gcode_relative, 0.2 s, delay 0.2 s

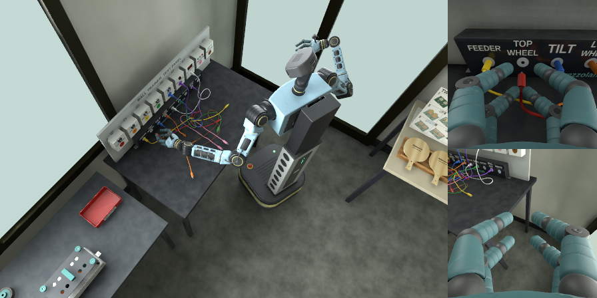R 404 -357 254, 58 70 -42, 77 -64 0, 22, tips 19 -19 131, 19 19 131, -19 19 131, -19 -19 131. L 428 662 66, 89 37 -25, 38 -92 0, 25, tips 19 22 131, 19 -19 131, -19 -10 132, -19 7 131. Base. Camera -544 887 1731, 37 -27 -89, -55 -84 3

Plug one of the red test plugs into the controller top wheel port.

T2 G91 G1 X6.1 Y2.4 Z-0.2 A0.0 B0.0 C0.0 S25.9
